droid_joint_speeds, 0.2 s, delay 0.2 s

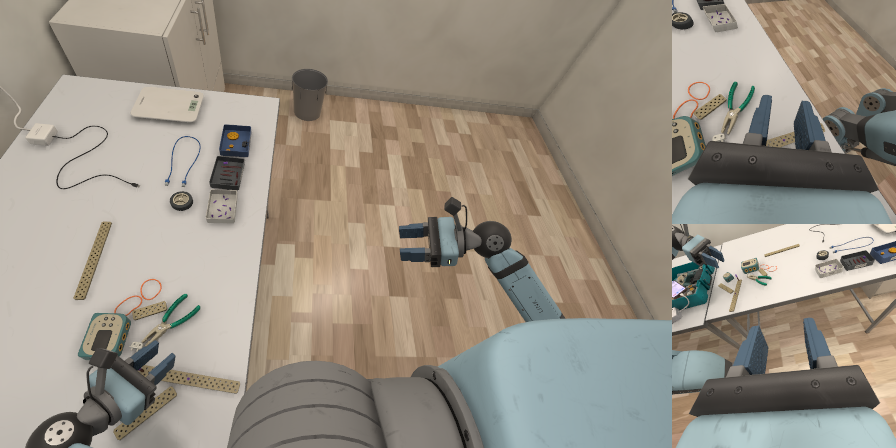R joints 10 10 -37 111 -117 60 -47, 439 63 264, 9 94 -34, 100 -10 1, 46. L joints -39 6 51 112 98 -76 94, 219 538 163, 78 -48 -40, -53 -85 -2, 31. Torso joints 424. Camera 61 308 871, 56 -13 -82, -2 -99 14

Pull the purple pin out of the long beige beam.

[0.03, -0.20, -0.42, -0.07, -0.49, 0.18, 0.19, 0.51, 0.01, 0.06, -0.18, -0.25, -0.25, 0.00, -0.20, 0.67, -0.005]
